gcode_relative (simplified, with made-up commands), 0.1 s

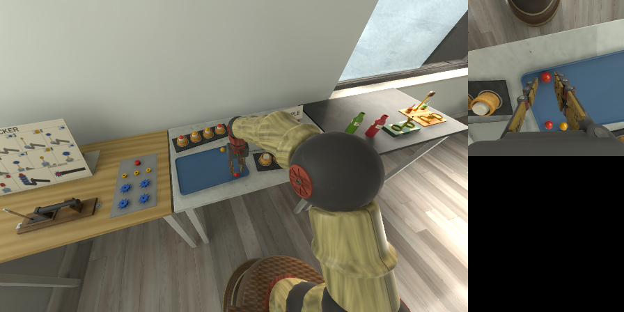R 521 248 56, 0 1 -100, -28 96 0, 38. Base. Camera 52 204 725, 64 8 -77, 13 -99 0

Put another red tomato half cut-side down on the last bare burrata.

G91 G1 X1.7 Y1.2 Z-8.8
